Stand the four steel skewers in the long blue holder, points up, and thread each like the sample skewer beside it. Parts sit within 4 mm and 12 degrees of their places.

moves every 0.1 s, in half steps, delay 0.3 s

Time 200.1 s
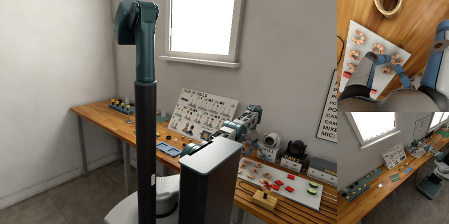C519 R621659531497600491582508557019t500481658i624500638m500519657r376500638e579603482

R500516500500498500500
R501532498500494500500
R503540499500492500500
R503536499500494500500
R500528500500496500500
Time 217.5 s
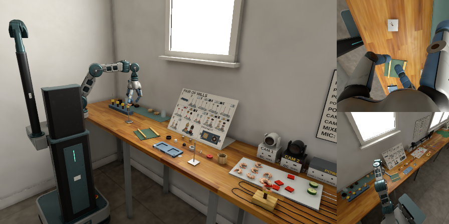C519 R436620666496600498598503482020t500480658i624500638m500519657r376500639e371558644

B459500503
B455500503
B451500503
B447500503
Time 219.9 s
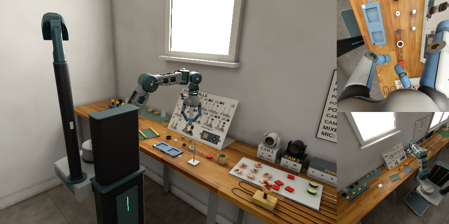C519 R544620560496600497599504488020t500480658i624500638m500519657r376500639e482558532

B437500504
B440500504
B443500504
B447500503
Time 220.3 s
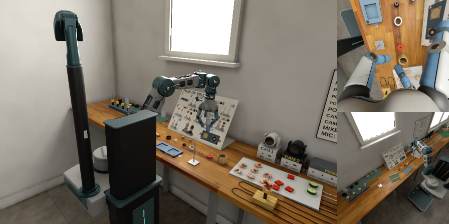C519 R567620538496600498599504489020t500480658i624500638m500519657r376500639e503558513

B450500503
B454500503
B458500503
B462500502
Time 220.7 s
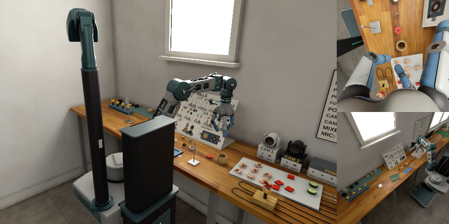C519 R582620525496600497599504489020t500480658i624500638m500519657r376500639e520558497

B466500502
B470500502
B475500501
B480500501
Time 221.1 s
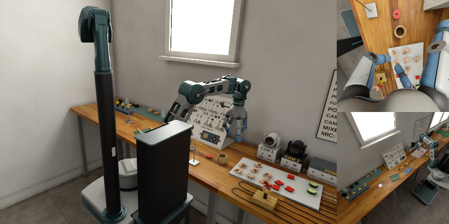C519 R594620514496600497599504490020t500480658i624500638m500519657r376500639e532558486

R497500501500500500500 B484500500
B489500500
B494500500
hold
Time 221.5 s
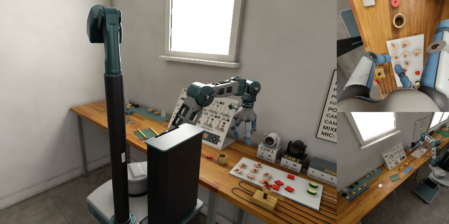C519 R602620507496600497600504491020t500480658i624500638m500519657r376500639e539558480

hold
hold
hold
R504520495500504500500
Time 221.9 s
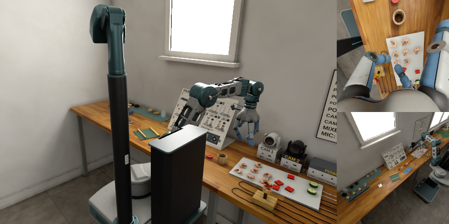C519 R603620506496600497600504491020t500480658i624500638m500519657r376500639e540558479

R509542490499510502500
R516568484499518502500
R521586479499522502500
R522596476499524504500
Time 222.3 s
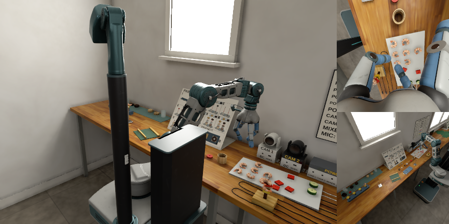C519 R604624505495600497599504487020t500480658i624500638m500519657r376500639e540558479

R520596475499524504500
R519588479499522502500
R516576482500520500500
R513562485500516500500
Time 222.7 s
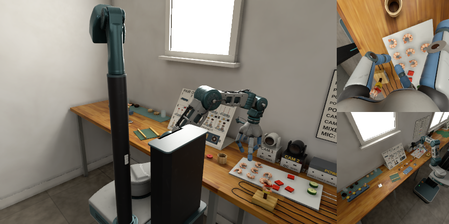C519 R608643500492600497595507471020t500480658i624500638m500519657r376500639e547562479

R510548488500512500500
R506532494500508500500
R504520495500504500500
R503510497500502500500
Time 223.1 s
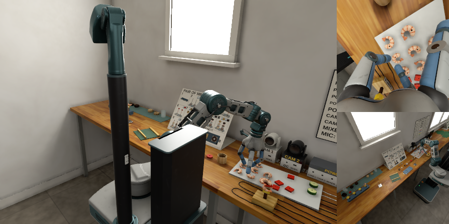C519 R611657497491600498591508459020t500480658i624500638m500519657r376500639e552567479

hold
R500500500
hold
hold
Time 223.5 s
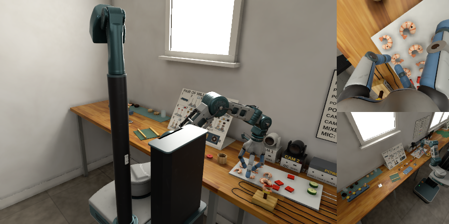C519 R612659496491600498590508458020t500480658i624500638m500519657r376500639e554568479

hold
R500516500500498500500
R502534501500496500500
R502542501500496500500
R502538501500496500500
R500528500
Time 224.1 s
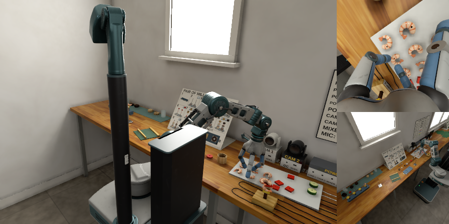C519 R612663496490600498591508459020t500480658i624500638m500519657r376500639e555569479

R500518500500498500500
hold
R500502500
Rm500500501
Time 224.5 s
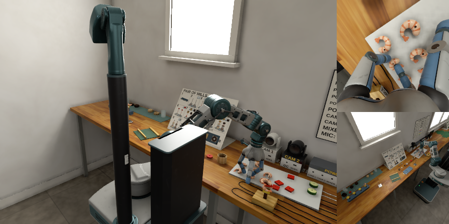C519 R612669496490600498591508460020t500480658i624500638m500519657r376500639e557572480

hold
hold
hold
Rt500505500
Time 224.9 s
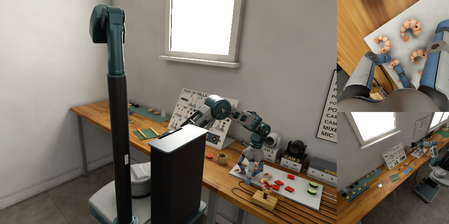C519 R612669496490600498592508461020t500480658i624500638m500519657r376500639e557572480

hold
Rt500506500
Rt500501499m500496499
Rt500503497i498500502m500491496r502500502
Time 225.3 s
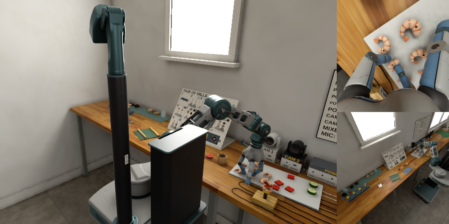C519 R612669496490600498592508461017t500484658i624500638m500519658r376500639e557572480

Rt500503497i494500505r506500505
Rt500505498i493500506r507500506
Rt500504499i493500506m500494498r507500506
Rt500503499i493500505m500497499r507500505
